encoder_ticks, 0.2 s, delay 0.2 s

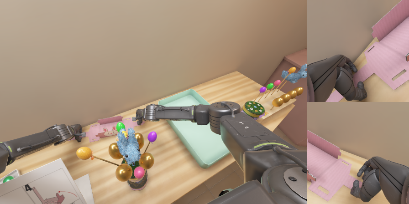R joints 58 32 -90 76 31 -36 83, 603 -113 22, 3 31 -95, 99 -10 0, 4, tips 14 27 90, 15 52 91, 5 36 62, -8 34 55, -18 33 50. L joints 74 26 -124 59 49 -22 72, 638 202 -3, 0 0 -100, -100 9 0, 16, tips 14 -19 90, 14 -59 91, 5 -36 58, -9 -35 51, -18 -34 46. Torso joints 758. Base. Head -21 46. Camera 129 -30 670, 65 -25 -72, -36 -93 0
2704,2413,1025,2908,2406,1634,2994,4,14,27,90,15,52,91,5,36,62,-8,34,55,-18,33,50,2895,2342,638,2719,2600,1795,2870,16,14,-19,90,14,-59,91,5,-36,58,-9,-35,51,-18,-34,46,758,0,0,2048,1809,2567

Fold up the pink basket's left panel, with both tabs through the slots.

2690,2421,1031,2896,2400,1669,2996,6,14,26,90,15,53,92,5,36,62,-8,34,55,-18,33,49,2891,2337,635,2710,2607,1799,2865,1,13,-22,89,14,-53,90,6,-36,57,-9,-35,51,-18,-34,45,758,0,0,2048,1809,2567
